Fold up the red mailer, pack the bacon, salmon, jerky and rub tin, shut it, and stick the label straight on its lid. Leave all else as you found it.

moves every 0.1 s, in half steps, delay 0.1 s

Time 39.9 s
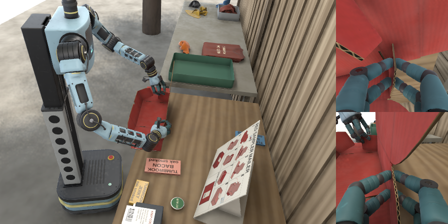C538 R511733519535526590594495466000t519494628i519507627m481505628r481492628e427679460 L505732591542590488536495593000t519509628i519496629m481494628r481506628e420675643

L491502474485458511500
L493502475483458510500
L495502475482458505500
L497502476482458502500t500482490i500533473m500527482r500473481
L500502476481458499500
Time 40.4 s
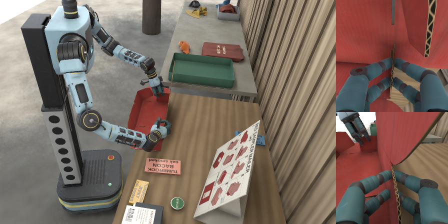C538 R511733519535526590594495466000t519494628i519507628m481505628r481492628e427679460 L504732586540591490505509599000t519508628i519496629m481493628r481506627e420679637

L500502476481458499500
L501502477480458498500
L503502475481458496500
L506502477482458495500i500534472m500528480r500474483
L508502478484458491500
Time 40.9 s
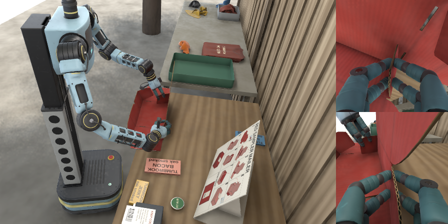C538 R511733519535526590594495466000t519494628i519507628m481505628r481492628e427679460 L504732582544589491477521595000t519508628i519496629m481493629r481505626e417683630

L509502480486458488500
L511502481489456488500
L511502481489456488500
L512502479487456487500t500484492i500534473r500477486
L509500484491466489500t500492497i500518489m500515492r500488494
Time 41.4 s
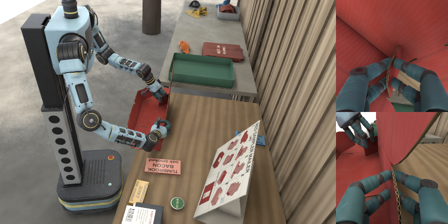C538 R511733519534526590594495466000t519494628i519507628m481505628r481492628e427679460 L507732577553585499448534579000t519508628i519495630m481492629r481504626e414686621

L504500491493480493500t500501500i500500499m500500499r500501500
Lt500503500i500498500m500498500r500503500
Lt500504500i500497499m500497499r500504500
Li500498499
hold
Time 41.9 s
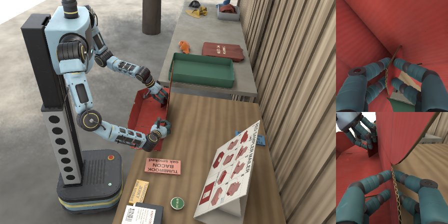C538 R511733519534525590594494466000t519493628i519506627m481505628r481492628e427679460 L508732575557582504439540568002t519511628i519492630m481489630r481507626e413687616

Lt500501500m500499500
hold
hold
L493464510t500504501i500492501m500496501r500505502
L485432521t500512502i500487501m500491501r500512503
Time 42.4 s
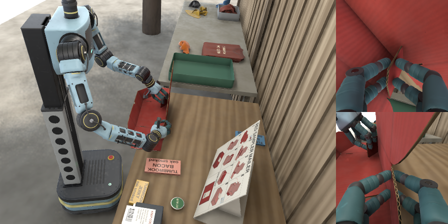C538 R511733519535525590594494466000t519493628i519506628m481505628r481492628e427679460 L508732575557582503439540568006t519513628i519490630m481487629r481509626e413687616

L477412540497498498500t500525503i500478501m500481502r500521504
L471416563493498495500t500525502r500519503
L465428593488496489500m500488501r500514502e450494580
L460442618483494486500t500503500i500493500m500493500r500509501
L456456635480492484500t500509500i500484500m500484500r500517500
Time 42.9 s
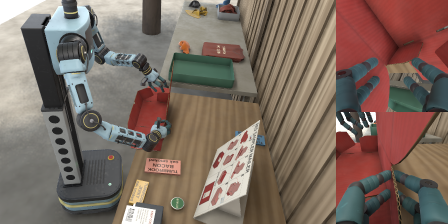C538 R511734519534525590594494466000t519493628i519507628m481505628r481492628e427679460 L503716586560580500440546565056t519541631i519469631m481469631r481530631e408687625

L450468640478490480500t500514500i500478500m500478500r500523500
L441490639474490477500t500513500
L432510635471488475500
L425524633469488474500
L423532627469488471500
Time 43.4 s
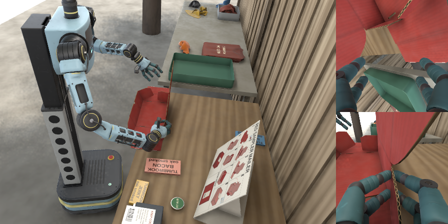C538 R511733519534525590594494466000t519494628i519507628m481505628r481492628e427679460 L492712615572569490444566550091t519554631i519447631m481448631r481553631e384678647

L416552598469488471500
L407574565469488471500m500499500
L397596536469486474500
L396608521471486475500
L414618512474488477500
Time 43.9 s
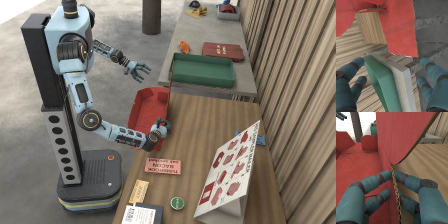C538 R511733519534526590594494466000t519493628i519506628m481505628r481492628e427679460 L473726631585550483456585527092t519554631i519446631m481446631r481554631e361664653

L441626508478490480500
R503502499497500505500 L472636505481492482500
R506502499496500509500 L495642504483494486500
R506502499497500512500 L513632499485496490500
R506502499497500512500 L526612494490496493500
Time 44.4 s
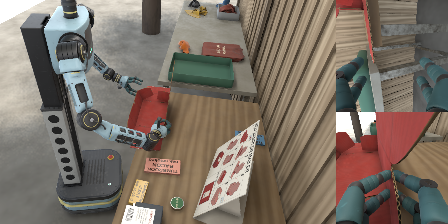C538 R511733519534526590594497466000t519493628i519506628m481505628r481492628e428679460 L464751633592535482467594511092t519554631i519446631m481446631r481554631e366673646

R506502499497500512500 L542576488495498497500
R506502499497500512500 L555542484
L561516486
R501502498497500505500 L558496489
R498502499 L538462494501498506500
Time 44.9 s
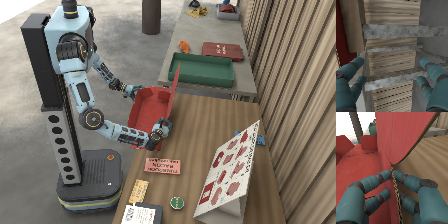C538 R512734519532528591594506466000t519493628i519507628m481505628r481492628e430678460 L475766630594530481471595507092t519554631i519446631m481446631r481554631e384684637

L516426494500500510500
L500398493502500511500
L494388488502502511500
L494392474503500514500
L494396459503500517500
